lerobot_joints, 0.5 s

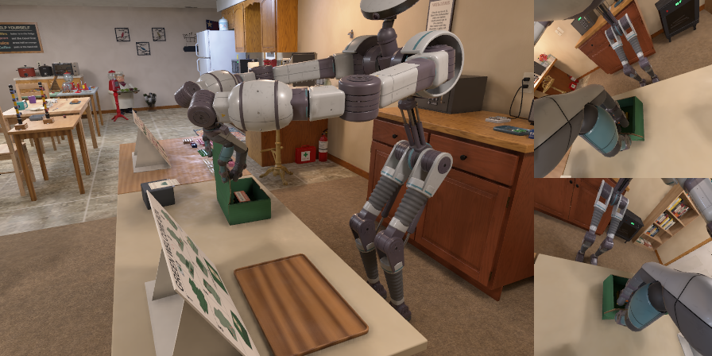R joints 105 28 -86 60 114 -94 -117, 816 -143 193, 16 5 -99, -83 54 -11, 12, tips 22 41 154, 30 74 155, 6 72 155. L joints 104 24 -82 52 109 -102 -128, 838 159 196, 16 -6 -99, 90 42 12, 15, tips 21 -37 153, 29 -75 154, 6 -72 155. Torso joints 475. Base. Camera 1126 1207 586, -35 -87 -35, -93 38 -2
{"right_j1.pos": 105.0, "right_j2.pos": 27.7, "right_j3.pos": -85.6, "right_j4.pos": 60.0, "right_j5.pos": 113.9, "right_j6.pos": -94.2, "right_j7.pos": -117.1, "right_grip.pos": 10, "right_thumb_x.pos": 21.6, "right_thumb_y.pos": 41.1, "right_thumb_z.pos": 153.7, "right_index_x.pos": 30.0, "right_index_y.pos": 73.8, "right_index_z.pos": 154.6, "right_middle_x.pos": 5.7, "right_middle_y.pos": 72.5, "right_middle_z.pos": 155.0, "left_j1.pos": 104.3, "left_j2.pos": 23.9, "left_j3.pos": -81.9, "left_j4.pos": 51.6, "left_j5.pos": 108.7, "left_j6.pos": -101.7, "left_j7.pos": -128.0, "left_grip.pos": 13, "left_thumb_x.pos": 21.2, "left_thumb_y.pos": -37.4, "left_thumb_z.pos": 152.9, "left_index_x.pos": 29.4, "left_index_y.pos": -74.6, "left_index_z.pos": 154.3, "left_middle_x.pos": 5.8, "left_middle_y.pos": -71.8, "left_middle_z.pos": 154.7, "t1.pos": 474.9, "forward.pos": 0.0, "left.pos": 0.0, "turn_left.pos": 0.0}

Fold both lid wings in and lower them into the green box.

{"right_j1.pos": 104.2, "right_j2.pos": 30.3, "right_j3.pos": -84.5, "right_j4.pos": 64.3, "right_j5.pos": 114.2, "right_j6.pos": -89.9, "right_j7.pos": -109.3, "right_grip.pos": 8, "right_thumb_x.pos": 21.7, "right_thumb_y.pos": 39.9, "right_thumb_z.pos": 153.1, "right_index_x.pos": 30.0, "right_index_y.pos": 67.1, "right_index_z.pos": 154.7, "right_middle_x.pos": 5.8, "right_middle_y.pos": 72.4, "right_middle_z.pos": 154.7, "left_j1.pos": 103.2, "left_j2.pos": 26.6, "left_j3.pos": -80.3, "left_j4.pos": 56.1, "left_j5.pos": 109.7, "left_j6.pos": -98.2, "left_j7.pos": -119.7, "left_grip.pos": 10, "left_thumb_x.pos": 21.2, "left_thumb_y.pos": -36.4, "left_thumb_z.pos": 152.9, "left_index_x.pos": 29.4, "left_index_y.pos": -65.9, "left_index_z.pos": 154.4, "left_middle_x.pos": 5.8, "left_middle_y.pos": -71.8, "left_middle_z.pos": 153.7, "t1.pos": 474.9, "forward.pos": -0.1, "left.pos": 0.0, "turn_left.pos": 0.0}
